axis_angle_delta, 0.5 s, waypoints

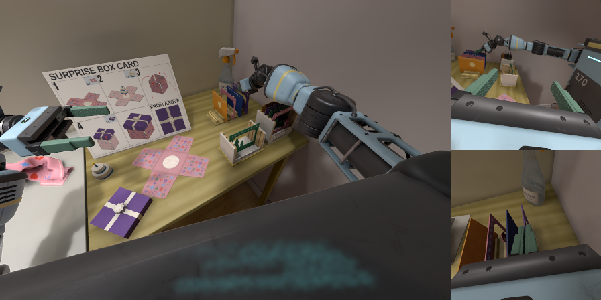R 800 -277 129, 76 24 -60, 31 -95 0, 2. L 425 200 296, 1 -100 -7, -100 -1 7, 110. Base. Camera 100 -19 516, 63 -16 -76, -25 -97 0

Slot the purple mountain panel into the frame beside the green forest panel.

right position: -1.8 0.6 14.5; rotation: 0.00 -0.01 1.00 6.3; gripper: 0.0
left position: 0.0 0.0 0.0
base: 0.0 0.0 0.0
